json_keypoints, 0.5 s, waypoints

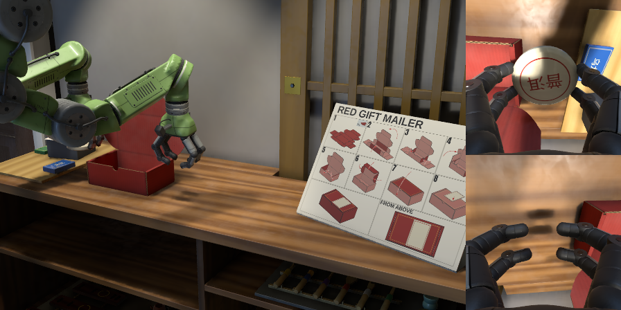R 463 -303 102, 7 7 -99, -3 100 7, 32, tips 18 -24 130, 18 23 130, -18 24 131, -18 -23 130. L 481 57 116, 0 1 -100, -3 100 1, 78, tips 19 49 147, 18 -45 147, -18 -43 147, -18 48 146. Base. Camera -675 -1100 572, 83 46 -31, 48 -88 -2
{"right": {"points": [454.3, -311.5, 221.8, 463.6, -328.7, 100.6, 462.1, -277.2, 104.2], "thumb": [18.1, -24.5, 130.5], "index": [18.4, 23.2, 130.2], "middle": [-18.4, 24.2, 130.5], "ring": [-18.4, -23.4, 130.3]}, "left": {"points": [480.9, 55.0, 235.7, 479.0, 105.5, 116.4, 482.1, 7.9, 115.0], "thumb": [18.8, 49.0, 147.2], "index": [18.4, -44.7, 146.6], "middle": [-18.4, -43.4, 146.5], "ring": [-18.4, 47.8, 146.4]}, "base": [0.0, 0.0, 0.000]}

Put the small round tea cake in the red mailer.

{"right": {"points": [454.6, -312.5, 221.3, 463.8, -330.1, 100.1, 462.2, -277.6, 103.7], "thumb": [18.1, -24.9, 130.3], "index": [18.4, 23.5, 130.3], "middle": [-18.4, 24.2, 130.6], "ring": [-18.4, -24.2, 130.2]}, "left": {"points": [496.8, -98.8, 230.6, 495.6, -56.9, 110.8, 498.2, -139.5, 110.4], "thumb": [18.6, 38.9, 147.2], "index": [18.4, -23.9, 144.2], "middle": [-18.4, -23.2, 144.0], "ring": [-18.4, 22.7, 144.2]}, "base": [-0.1, -0.2, 0.000]}
